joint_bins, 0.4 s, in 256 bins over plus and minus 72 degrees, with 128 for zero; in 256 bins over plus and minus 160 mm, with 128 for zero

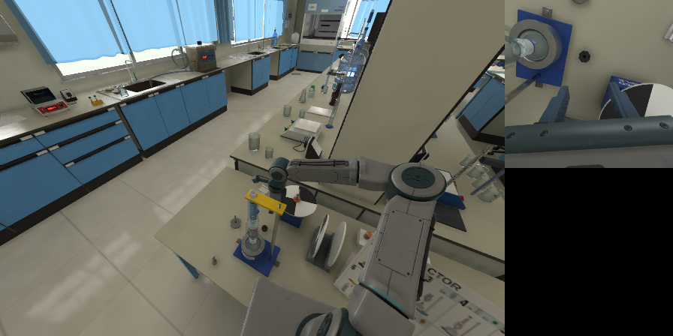R joints 23 65 80 114 -69 69 -14, 455 247 209, -1 5 -100, 99 16 0, 56. Torso joints 565. Base. Camera 2 179 843, 70 25 -67, 34 -94 0

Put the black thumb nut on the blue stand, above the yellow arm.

115 142 109 127 107 119 131 129 128 128 128 128
